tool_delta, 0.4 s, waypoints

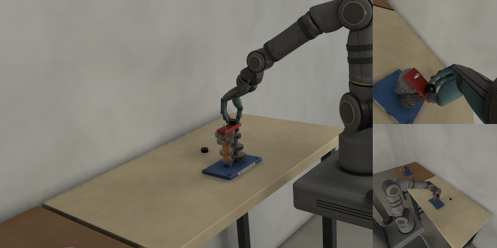R 93 472 1445, 0 100 -1, -78 1 63, 16, tips 11 24 104, 21 53 105, 5 53 106. Base. Camera 624, -3 31 95, 99 11 0

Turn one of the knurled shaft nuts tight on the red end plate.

R500501497500500592485t506524491i497486495m500487494 B500500500
